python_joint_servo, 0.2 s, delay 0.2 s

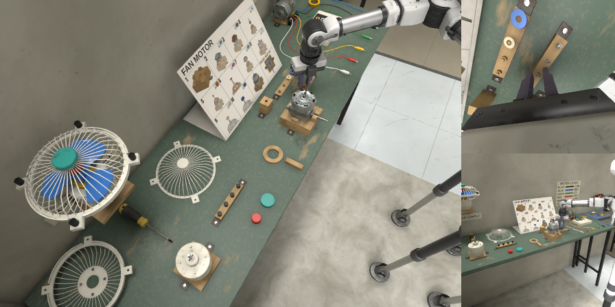R joints 51 91 -99 91 -90 82 86, 788 -57 42, 0 -1 -100, -72 -70 1, 20. Torso joints 640. Base. Camera 548 732 913, 31 -39 -87, -84 -53 -6
arm.servo_j([0.892, 1.582, -1.719, 1.597, -1.569, 1.427, 1.504])
arm.gripper.move(0.020)
torso.move(0.640)
base.move(0.000, 0.000, 0.000)

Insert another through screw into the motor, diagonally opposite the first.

arm.servo_j([0.894, 1.574, -1.725, 1.597, -1.575, 1.416, 1.503])
